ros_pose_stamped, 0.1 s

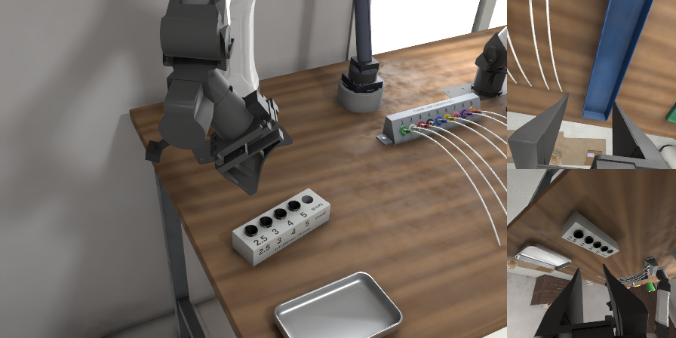R 309 -379 127, 18 54 -82, -95 30 -1, 38. L 400 297 110, -5 0 -100, -8 100 0, 75. Camera 881 -590 644, -72 28 -63, 36 93 0
right_pose: {position: {x: 0.3091, y: -0.3787, z: 0.1272}, orientation: {x: -0.566, y: 0.768, z: 0.175, w: 0.243}}
right_gripper: {position: 0.0381}
left_pose: {position: {x: 0.3997, y: 0.2968, z: 0.1104}, orientation: {x: 0.041, y: -0.999, z: -0.002, w: 0.023}}
left_gripper: {position: 0.0750}

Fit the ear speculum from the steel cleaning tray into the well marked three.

finished: true
